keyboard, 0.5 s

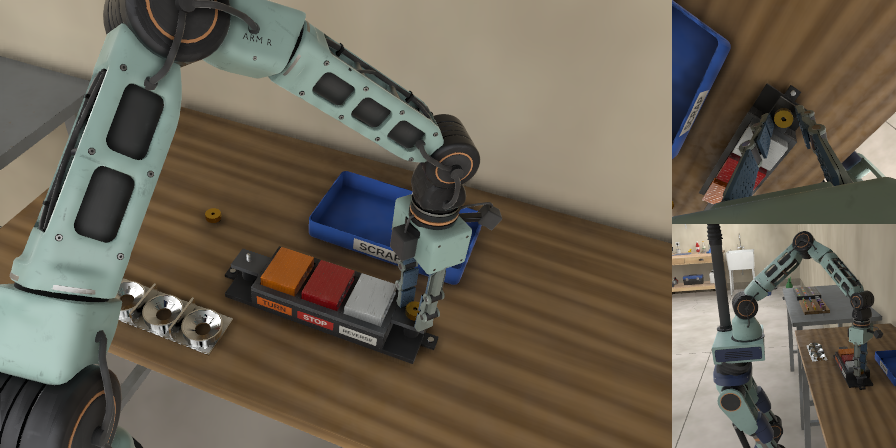R 147 726 606, 0 100 -1, 45 -1 -89, 38. Base. Camera 1660, 3 68 73, 100 -4 0

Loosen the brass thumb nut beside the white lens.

> x37
